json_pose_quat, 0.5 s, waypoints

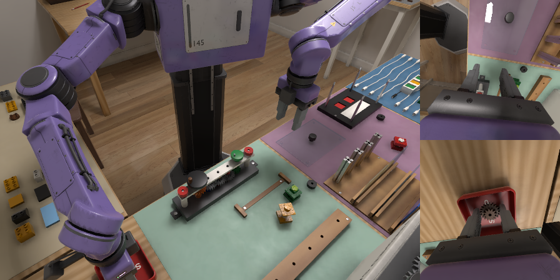R 593 -370 818, 0 0 -100, -94 -33 0, 42. L 376 126 935, 0 0 -100, 94 33 0, 46. Base. Camera 829 -254 1404, -67 22 -71, 31 95 0
{"right": {"position": [0.593, -0.370, 0.818], "rotation": [0.000, 0.815, -0.579, 0.000], "gripper": 0.042}, "left": {"position": [0.376, 0.126, 0.935], "rotation": [0.001, 0.579, 0.815, -0.001], "gripper": 0.046}, "base": [0.000, 0.000, 0.000]}

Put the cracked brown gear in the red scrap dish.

{"right": {"position": [0.594, -0.370, 0.817], "gripper": 0.057}, "left": {"rotation": [0.000, 0.580, 0.815, -0.001]}}
